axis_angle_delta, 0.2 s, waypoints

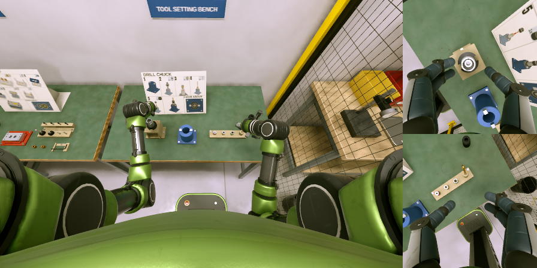R 453 -235 1126, 32 -18 -93, -47 -88 1, 53, tips 0 -36 146, 12 35 147, -12 35 147. L 581 311 1053, 18 28 -94, 83 -55 0, 54, tips 0 36 145, 12 -35 146, -12 -35 146. Base. Head 0 63. Camera 96 0 1809, 45 0 -89, 0 -100 0

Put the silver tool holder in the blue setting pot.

right position: -0.1 0.0 0.1; rotation: -0.51 -0.85 0.11 0.9; gripper: 5.4; thumb: 0.0 0.0 0.0; index: 0.0 0.1 0.0; middle: 0.0 0.1 0.0
left position: 0.1 0.3 -5.2; rotation: 0.06 -0.04 1.00 2.4; gripper: 5.4; thumb: 0.0 0.0 0.0; index: 0.0 0.0 0.0; middle: 0.0 -0.1 0.0
base: 0.1 0.0 0.0
head: -0.2 -0.2
